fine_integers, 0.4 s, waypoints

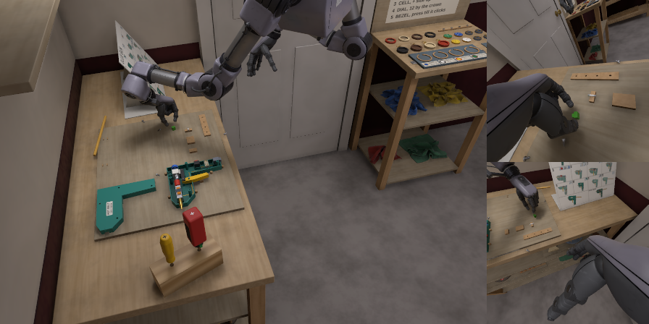R 222 -64 1049, -37 43 -82, 92 6 -39, 96, tips 15 -12 123, 26 105 124, 5 106 125, -16 106 122, -40 102 103. L 473 248 923, -13 4 -99, 7 100 3, 14, tips 15 -26 124, 22 -67 126, 5 -43 75, -11 -40 66, -27 -38 60. Base. Camera -431 1170 1846, 39 -62 -68, -87 -50 -4
22188,-6419,104909,-18229,-17606,-495,9600,1501,-1205,12306,2592,10543,12443,500,10634,12532,-1610,10619,12174,-3972,10203,10318,47335,24780,92257,-984,-30097,-499,1364,1492,-2632,12445,2220,-6653,12564,500,-4340,7480,-1129,-4009,6650,-2704,-3764,5986,0,0,0

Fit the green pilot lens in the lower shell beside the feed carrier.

22202,-6425,104917,-18226,-17606,-496,9600,1499,-1201,12307,2592,10539,12445,500,10631,12533,-1610,10615,12175,-3972,10200,10320,47221,24083,90254,-1004,-30112,-515,1367,1512,-2676,12471,2226,-6646,12552,500,-4340,7499,-1134,-3941,6595,-2729,-3755,5925,2,-1,0
